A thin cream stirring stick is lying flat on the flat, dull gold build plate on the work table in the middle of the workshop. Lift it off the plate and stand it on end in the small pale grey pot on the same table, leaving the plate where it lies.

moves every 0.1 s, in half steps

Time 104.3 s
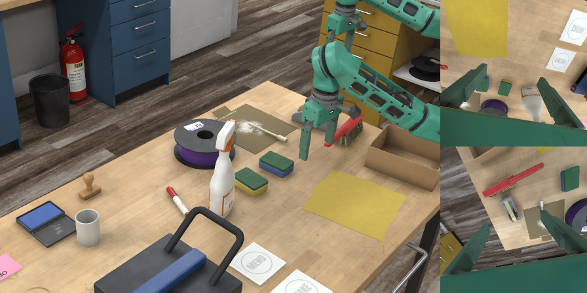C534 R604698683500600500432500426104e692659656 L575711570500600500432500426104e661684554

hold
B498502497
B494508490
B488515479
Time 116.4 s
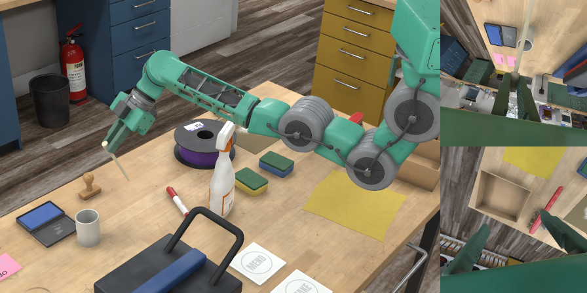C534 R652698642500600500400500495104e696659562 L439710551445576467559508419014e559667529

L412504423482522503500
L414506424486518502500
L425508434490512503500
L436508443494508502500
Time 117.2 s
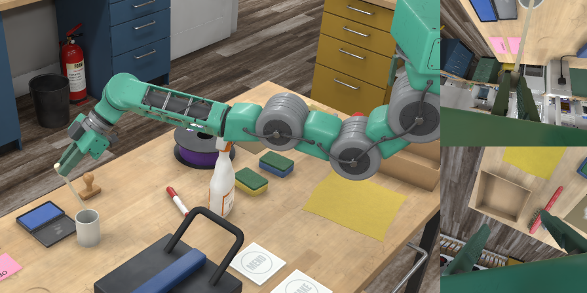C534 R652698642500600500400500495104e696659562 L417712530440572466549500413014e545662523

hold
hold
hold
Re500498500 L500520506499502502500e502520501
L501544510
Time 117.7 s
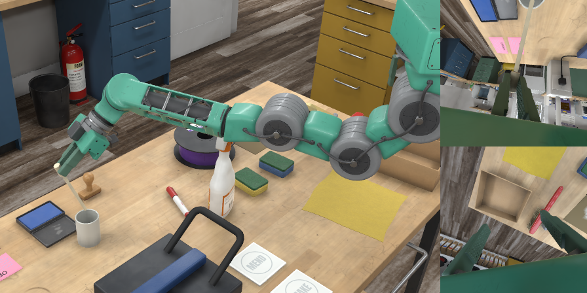C534 R652698642500600500400500495104e696658562 L416713531439572467548500413014e545663523

L507568510
L508570508
L508570506
L510564506
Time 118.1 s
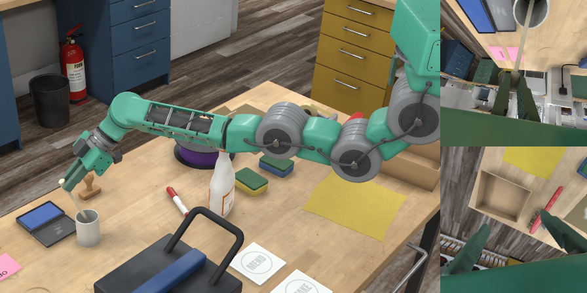C534 R652698642500600500400500495104e696658562 L418727533439572466548500412014e545669524

L507552504
L505542503
L502530501
L502520501
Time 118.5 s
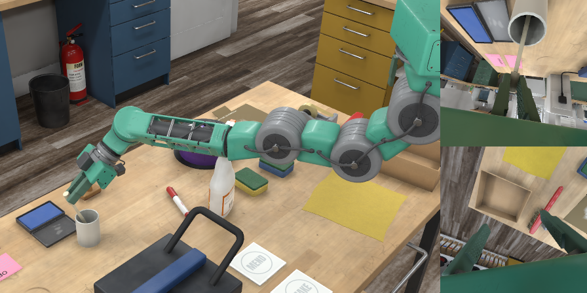C534 R652698642500600500400500495104e696658562 L419736533439572466548500412014e546672524

L502510501
hold
hold
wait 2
L499500498498500501518
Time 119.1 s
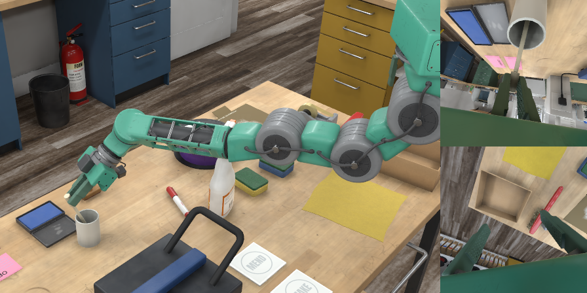C534 R652698642500600500400500495104e696658562 L419737533439572467548500412014e546673524

hold
hold
hold
hold
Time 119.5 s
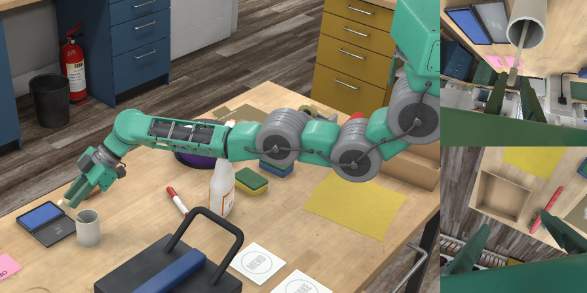C534 R652698642500600500400500495104e696658562 L419737533438571466548499412031e546673524

hold
L505492503502500499540
L512478507500500500540e518518497
L525458514500500500540e531524498
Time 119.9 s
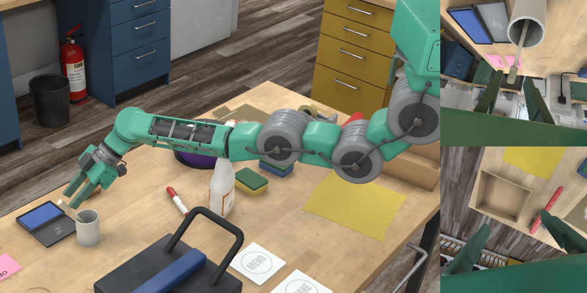C534 R652698642500600500400500495104e696658562 L420735534438571466548500412045e547674524

L535442519500500500540e537522498
Re500498500 L539426522500500500540e537506500
L542422524500500500540
L539428520500500500532
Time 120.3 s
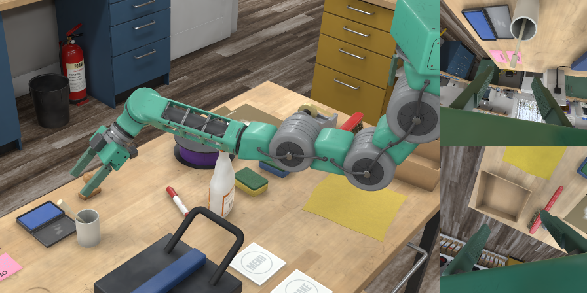C534 R652698642500600500400500495104e696658562 L428722538438571467548500412081e555676524

L532442518
L522462512
L510482506
L502494501
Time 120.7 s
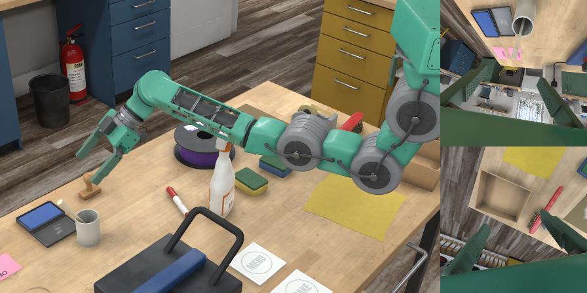C534 R652698642500600500400500495104e696658562 L433713540438571467547500412104e558676524

hold
hold
hold
hold
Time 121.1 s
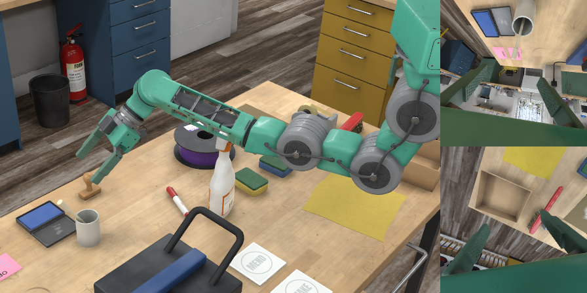C534 R652698642500600500400500495104e696658562 L433713540438571467548500412104e558676524

hold
hold
hold
hold
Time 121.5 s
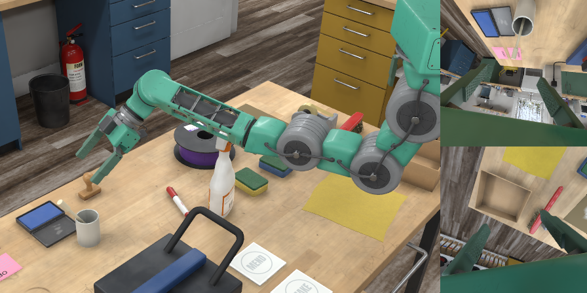C534 R652698642500600500400500495104e696658562 L433713540438571467548500412104e558676524

done
